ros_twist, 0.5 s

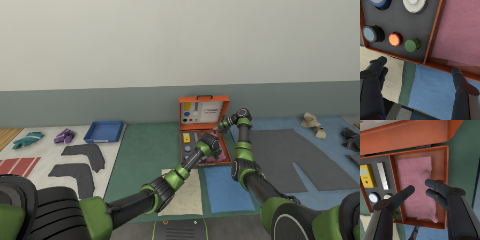R 658 -260 110, 10 20 -97, 10 -98 -19, 21, tips 0 -19 146, 12 18 147, -12 19 147. L 456 -167 66, -10 20 -98, 20 -96 -21, 126, tips 0 75 145, 12 -74 146, -12 -74 146. Base. Camera 114 1 852, 67 3 -75, 4 -100 0

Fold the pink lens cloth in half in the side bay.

right_twist: {linear: {x: 0.000, y: 0.000, z: 0.000}, angular: {x: 0.00, y: 0.00, z: 0.00}}
right_gripper: {position: 0.021}
right_thumb: {thumb_x: 0.000, thumb_y: 0.000, thumb_z: 0.000}
right_index: {index_x: 0.000, index_y: 0.000, index_z: 0.000}
right_middle: {middle_x: 0.000, middle_y: 0.000, middle_z: 0.000}
left_twist: {linear: {x: 0.000, y: 0.002, z: -0.025}, angular: {x: 0.01, y: 0.00, z: 0.00}}
left_gripper: {position: 0.126}
left_thumb: {thumb_x: 0.000, thumb_y: 0.000, thumb_z: 0.000}
left_index: {index_x: 0.000, index_y: 0.000, index_z: 0.000}
left_middle: {middle_x: 0.000, middle_y: 0.000, middle_z: 0.000}
cmd_vel: {linear: {x: 0.000, y: 0.000}, angular: {z: 0.000}}
